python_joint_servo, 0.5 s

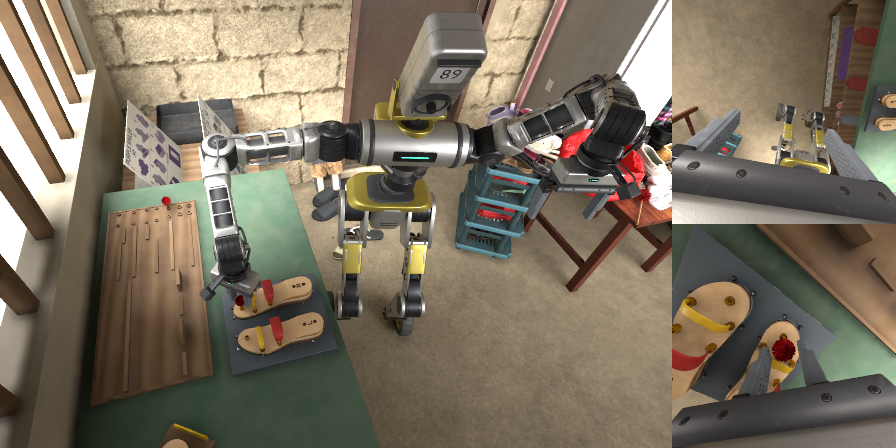R joints 89 82 -100 97 -90 81 40, 382 -456 863, -4 1 -100, -42 -91 1, 35. L joints 155 33 -131 80 139 -103 33, 412 231 1230, 0 0 -100, 0 -100 0, 110. Torso joints 379. Base. Camera 983 -289 1787, -69 7 -72, 4 100 6
right.servo_j([1.556, 1.424, -1.753, 1.692, -1.578, 1.414, 0.700])
right.gripper.move(0.035)
left.servo_j([2.699, 0.575, -2.282, 1.399, 2.419, -1.793, 0.578])
left.gripper.move(0.110)
torso.move(0.379)
base.move(0.000, 0.000, 0.000)

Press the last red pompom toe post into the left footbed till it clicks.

right.servo_j([1.618, 1.595, -1.669, 1.778, -1.567, 1.561, 0.617])
